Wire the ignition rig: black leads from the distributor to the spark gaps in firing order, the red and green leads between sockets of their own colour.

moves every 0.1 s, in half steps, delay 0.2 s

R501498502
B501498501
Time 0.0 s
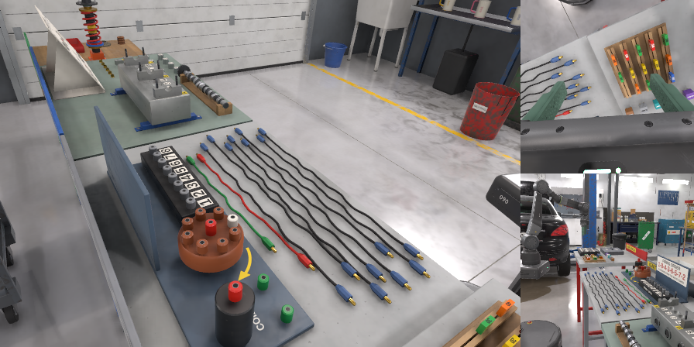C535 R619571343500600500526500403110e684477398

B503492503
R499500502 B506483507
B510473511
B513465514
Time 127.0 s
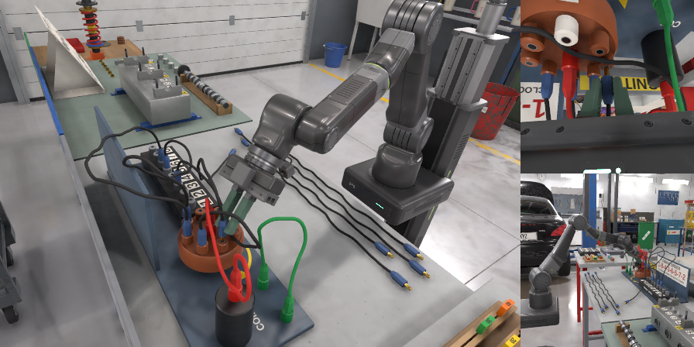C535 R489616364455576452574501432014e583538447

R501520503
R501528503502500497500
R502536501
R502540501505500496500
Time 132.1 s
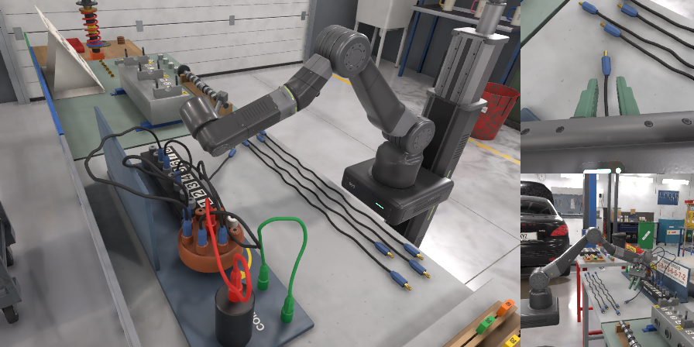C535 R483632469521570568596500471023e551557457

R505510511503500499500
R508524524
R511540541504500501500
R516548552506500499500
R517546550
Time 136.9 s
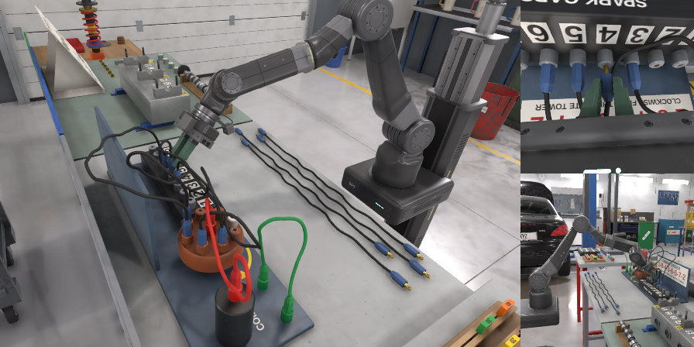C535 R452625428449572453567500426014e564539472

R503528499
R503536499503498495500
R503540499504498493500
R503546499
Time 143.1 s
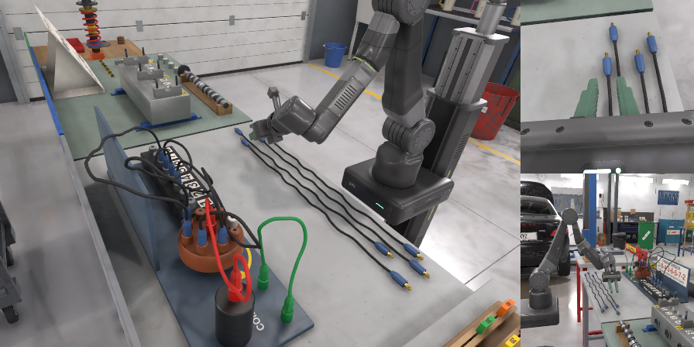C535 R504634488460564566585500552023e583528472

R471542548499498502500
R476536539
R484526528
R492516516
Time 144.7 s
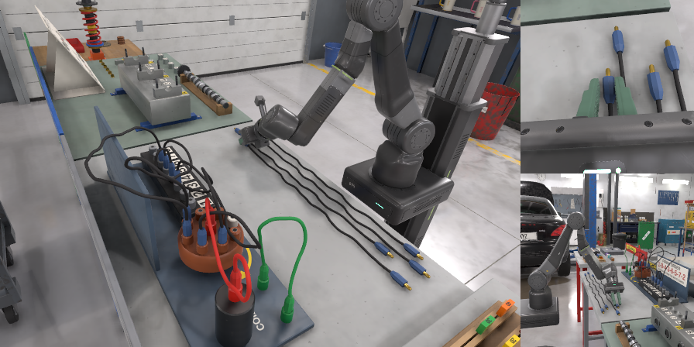C535 R495646501459564565584500554019e570534477

R502506501
hold
R503500499
R503498499500500500481
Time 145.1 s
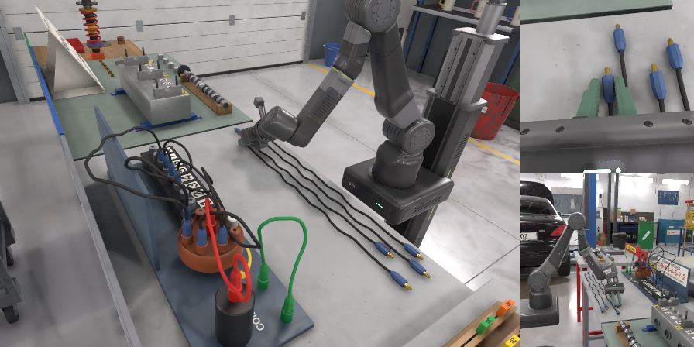C535 R495647501459564565584500554019e569535476

hold
hold
hold
hold
hold
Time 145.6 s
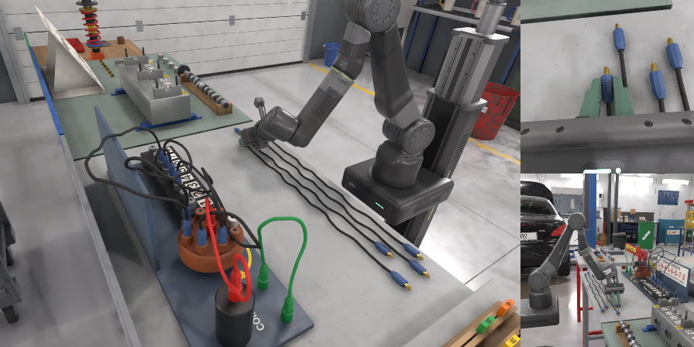C535 R495647501459564565584500554014e569535476

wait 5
R503500499
hold
hold
R503484499495506497500
R502466497487512494500
R496446492478522490500
R488438485467534485500
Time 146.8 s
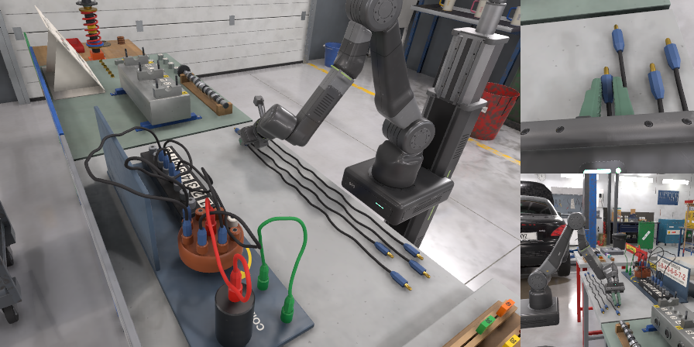C535 R495645501462566564586500551014e569534476

R475440469458540484500
R461448457453542484500
R449454450449544486500
R444460446448544492500
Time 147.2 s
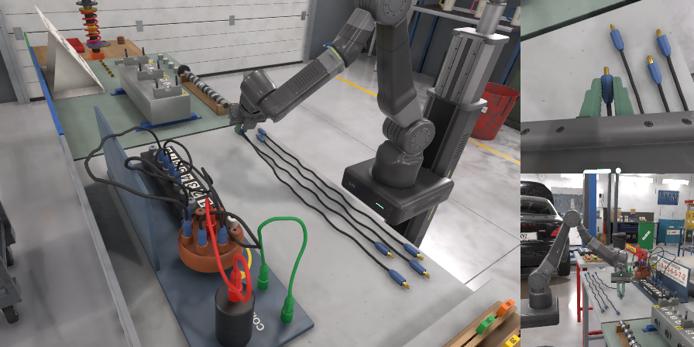C535 R491633496483584551596502529014e575531478

R439462443447544496500
R437464444447544501500
R432466443448544506500
R430468442450546510500
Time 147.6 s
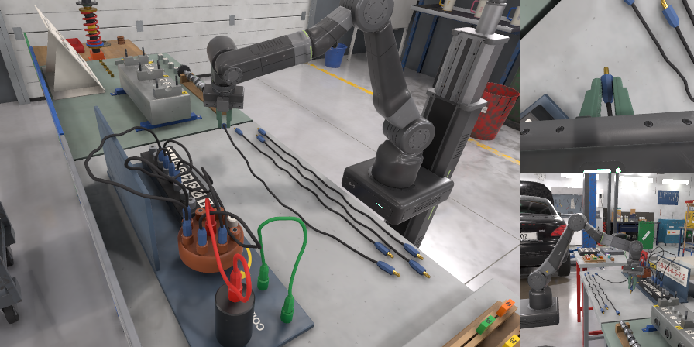C535 R478624485500598518600500496014e566536480

R427470440450546515500
R425472439449546519500
R424476440451546523500
R423484439455546525500
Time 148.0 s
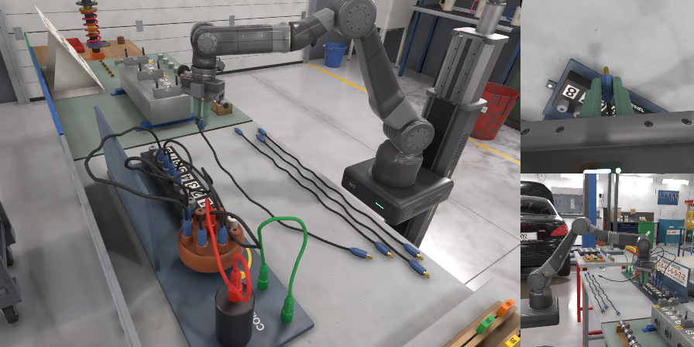C535 R462618472492598482593500464014e559541483

R424496438460544528500
R429504441463540531500
R441518451472532525500
R457528464482522517500
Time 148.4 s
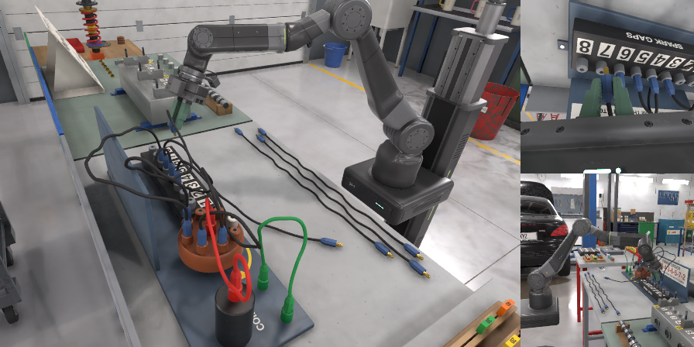C535 R446616459466585459577500436014e556542484

R477530477492512509500
R492522490
R501510498
hold
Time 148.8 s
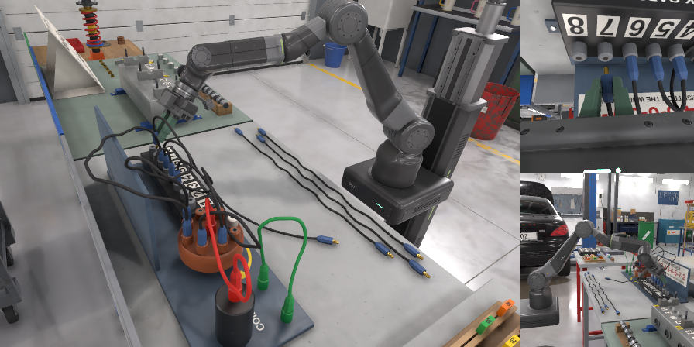C535 R437621452452575455568499426014e554545482

hold
hold
hold
R503504499499500502500
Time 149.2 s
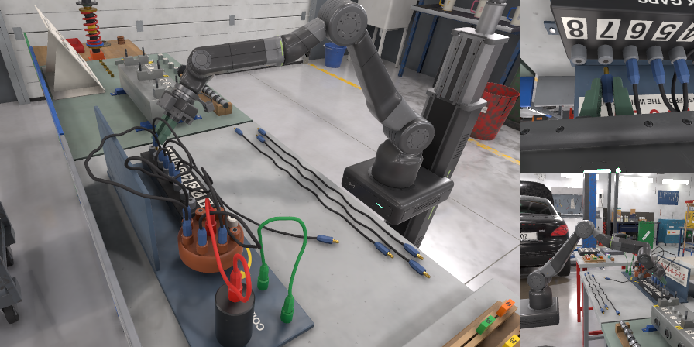C535 R437622452452575455567500426014e554545481

R503508499
R502510501
R502510501
R503512499
R503514499
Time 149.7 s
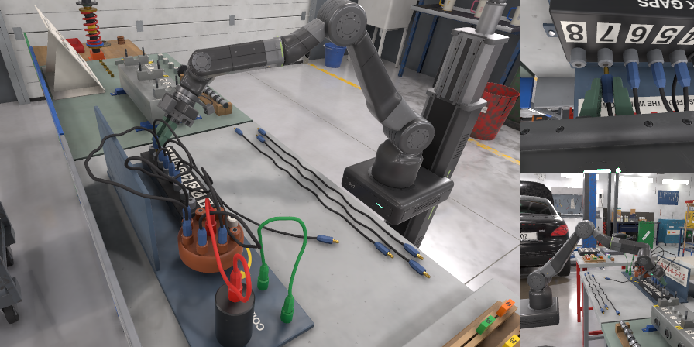C535 R437624452451575455567500426014e553545482

R503520499
R503526499501500498500
R501532498502500497500
R501538498503500495500
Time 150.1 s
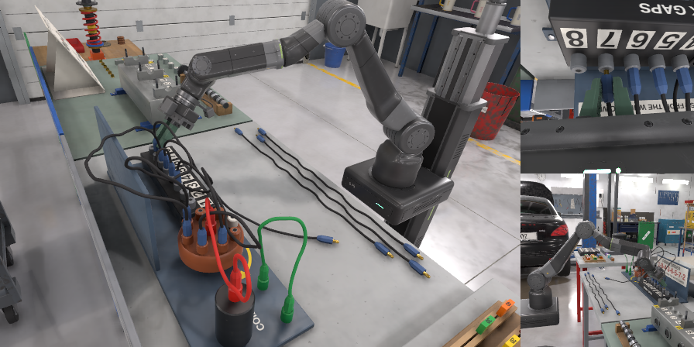C535 R437626452450574455567500426014e552546481

R501544498504500493500
R501548498
R501546498
R501542498
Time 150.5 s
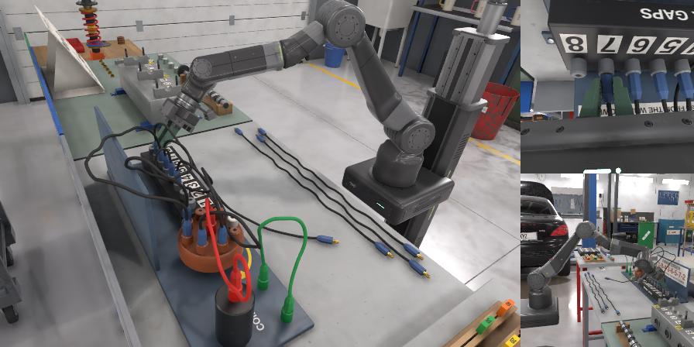C535 R437628452450574455567500426014e552547481

R501530498
R501518498504500493500
R503506499502500497500
R503496499
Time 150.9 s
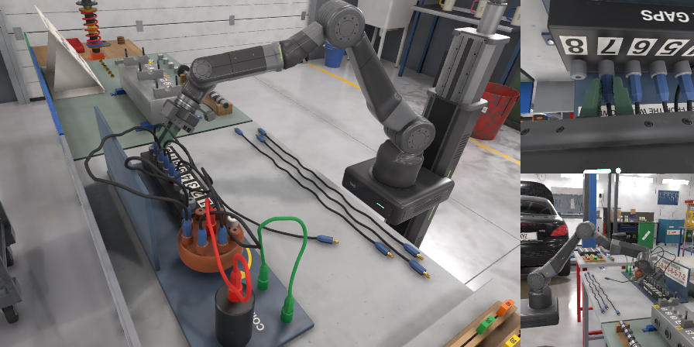C535 R437628452450574455567500426014e551547481

R503494499
hold
hold
R503494499499500502510
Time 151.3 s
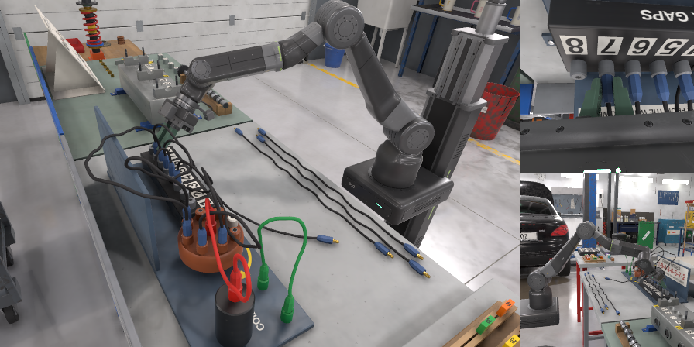C535 R437628452451575456567500426014e552547481

R503494499499500502509
hold
hold
R507492504
R514482512
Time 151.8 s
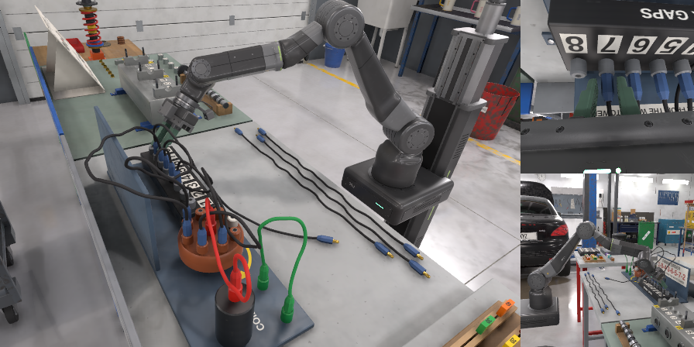C535 R437628452451575455567500426024e552546481

R534466518503504495500
R561452524509510489500
R592452520516516479500
R619466509524524468500
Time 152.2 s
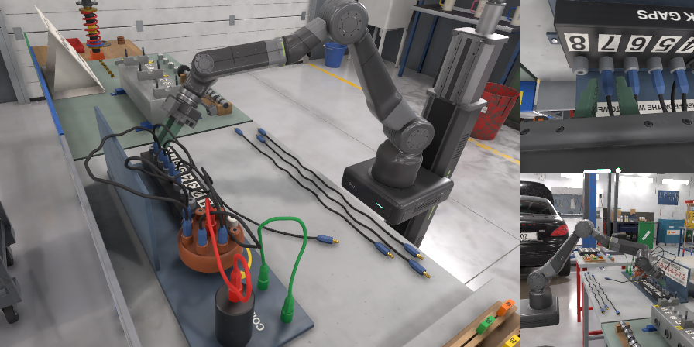C535 R440624454452576456567500425023e555543482

R635488488528530458500
R641506471528534454500
R641518457528536451500
R640520444525536447500
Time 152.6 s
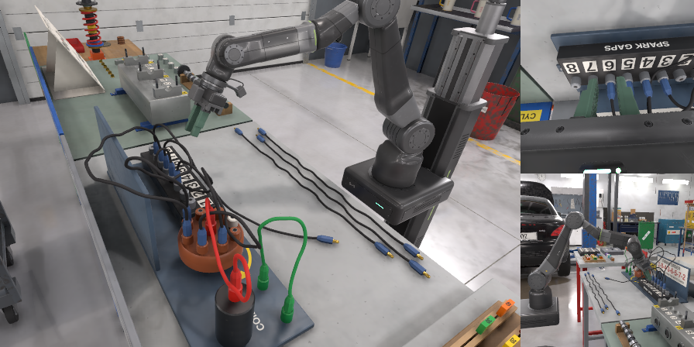C535 R463617456464590476553499415023e572532480

R633520430521534447500
R624520417516534443500
R613520402511534443500
R600518389509534443500
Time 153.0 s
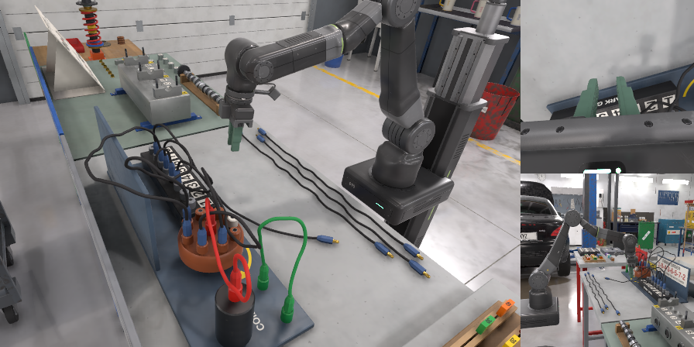C535 R492621445496600498529500404023e578531471

R590516378504534443500
R583514370503536442500
R579520377499534444500
R577528388495530449500
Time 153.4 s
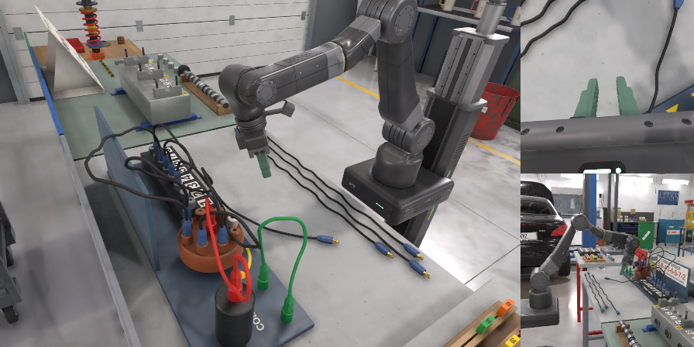C535 R513625422535594501504499400023e572538458

R569528414493524460500
R551526445493516474500
R532520473496510485500
hold
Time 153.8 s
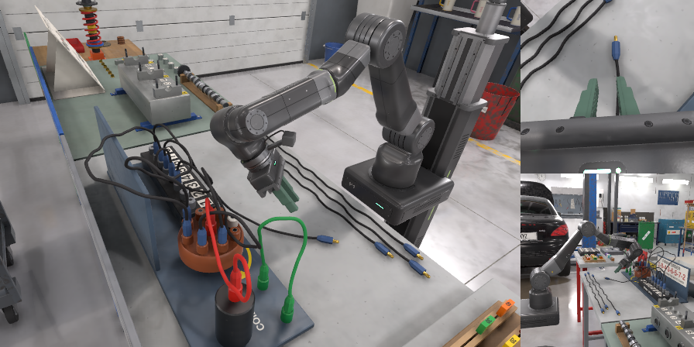C535 R529630399565576489482501402023e566548448

hold
R502498501
hold
R508506498
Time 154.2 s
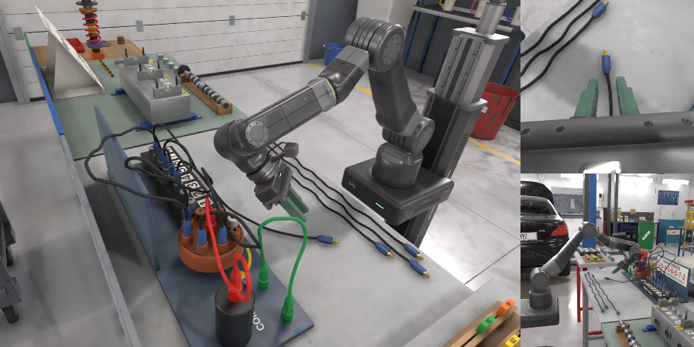C535 R533633395569571485478500402023e565549447

R518516498
R532530495
R549544491
R554550490
R549544491
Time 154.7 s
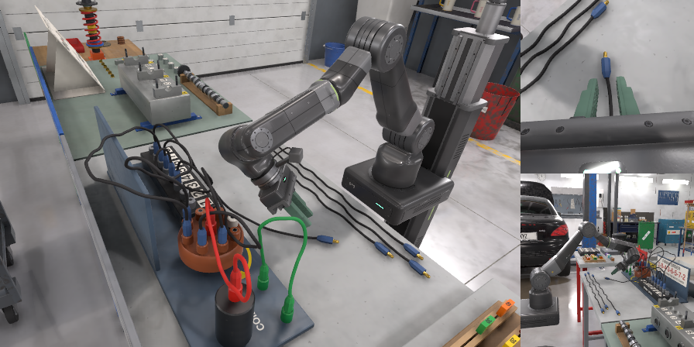C535 R536636395569571485478500402023e566549446

R535532494
R523520498
R513510499
hold
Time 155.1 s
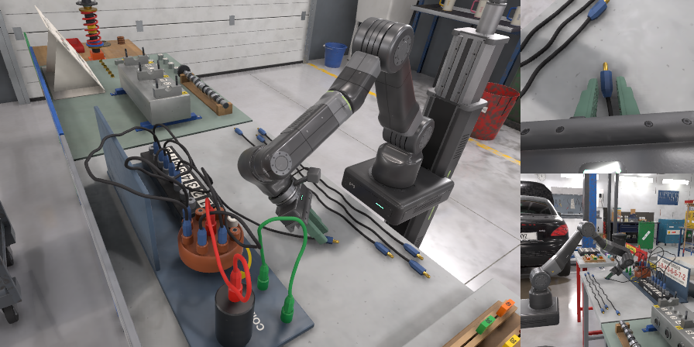C535 R546646392569571485478500402023e569549443

hold
R501498503498500499477
hold
hold
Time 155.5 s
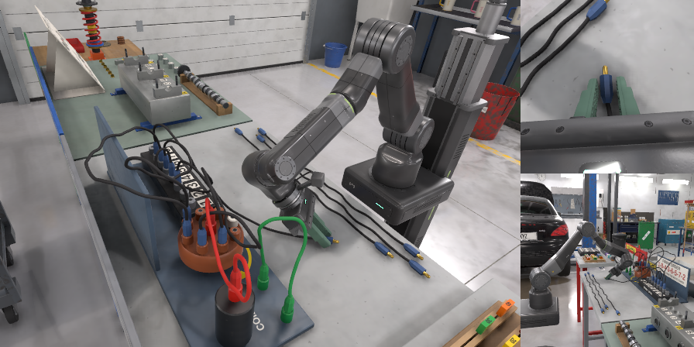C535 R548647392569571485478500402023e570549443

hold
hold
hold
hold
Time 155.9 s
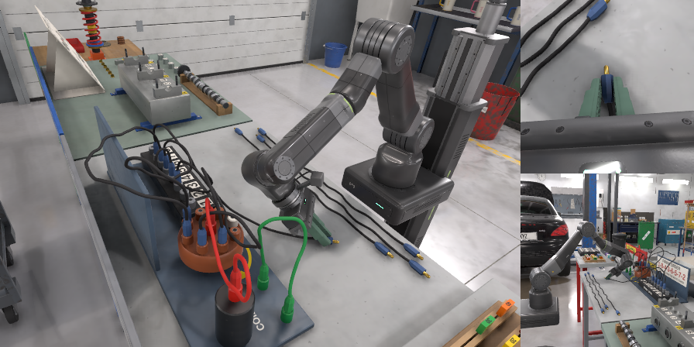C535 R548647392569570484478500402014e569549443

hold
R495482504503496507500
R488464507503494517500
R482438512506490530500
R476418515507486543500
R468406515507482555500
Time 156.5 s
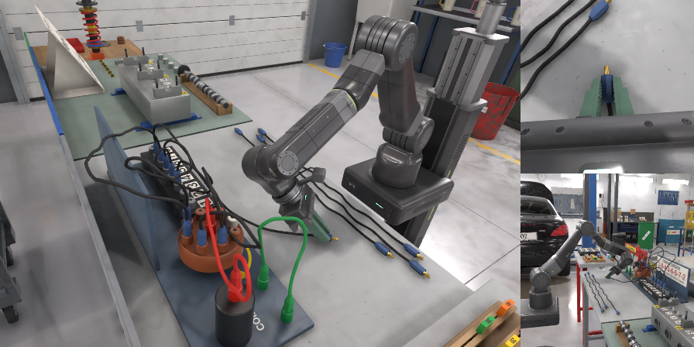C535 R546644393566574487480500402014e572546444

R465402517506480559500
R460400517505480561500
R455400513504480563500
R451400509501480563500
